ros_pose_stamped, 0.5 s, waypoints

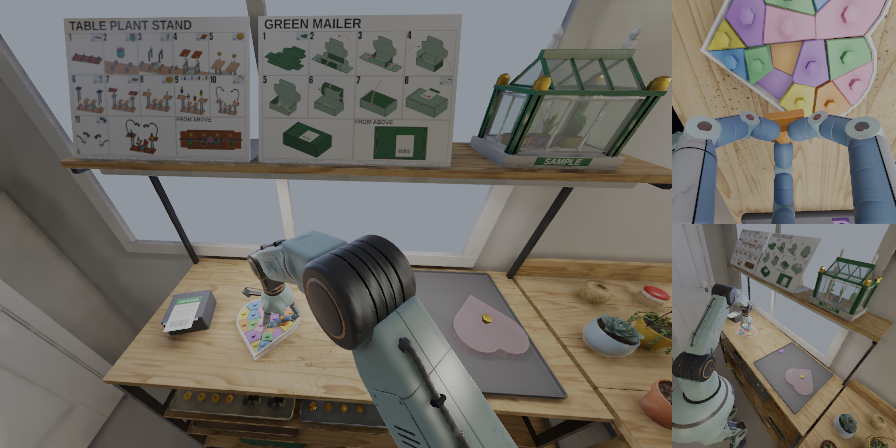R 441 405 78, -1 -1 -100, 83 -56 0, 9, tips 0 -13 132, 11 6 132, -11 5 132. Base. Camera 57 216 722, 81 5 -58, 6 -100 0
pose: {position: {x: 0.4413, y: 0.4048, z: 0.0776}, orientation: {x: 0.884, y: 0.468, z: -0.005, w: 0.005}}
gripper: {position: 0.0090}
thumb: {thumb_x: 0.0000, thumb_y: -0.0130, thumb_z: 0.1317}
index: {index_x: 0.0109, index_y: 0.0062, index_z: 0.1317}
middle: {middle_x: -0.0106, middle_y: 0.0054, middle_z: 0.1317}
base: {forward: 0.0000, left: 0.0000, turn_left: 0.000}

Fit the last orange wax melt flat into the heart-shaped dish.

pose: {position: {x: 0.4483, y: 0.4583, z: 0.0474}, orientation: {x: 0.900, y: 0.437, z: -0.003, w: 0.002}}
gripper: {position: 0.0000}
thumb: {thumb_x: 0.0000, thumb_y: -0.0080, thumb_z: 0.1288}
index: {index_x: 0.0031, index_y: 0.0022, index_z: 0.1267}
middle: {middle_x: -0.0028, middle_y: 0.0017, middle_z: 0.1266}
base: {forward: 0.0000, left: -0.0002, turn_left: 0.000}
